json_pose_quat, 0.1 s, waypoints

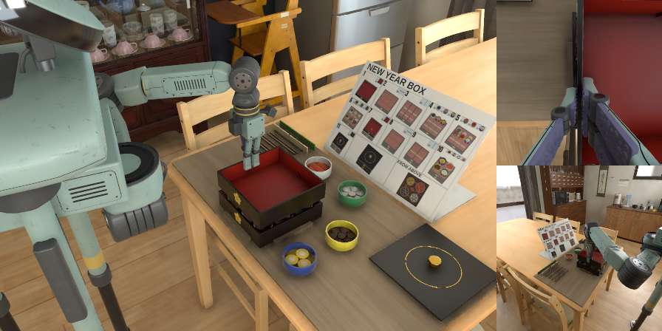R 539 219 835, 1 -2 -100, 23 -97 3, 5. Base. Camera 241 -670 1523, 25 76 -60, 94 -34 -3
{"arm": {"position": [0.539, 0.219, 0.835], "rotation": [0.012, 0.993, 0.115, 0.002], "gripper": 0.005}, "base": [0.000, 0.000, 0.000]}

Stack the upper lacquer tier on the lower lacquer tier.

{"arm": {"position": [0.539, 0.225, 0.827], "rotation": [0.014, 0.993, 0.116, 0.003], "gripper": 0.000}}
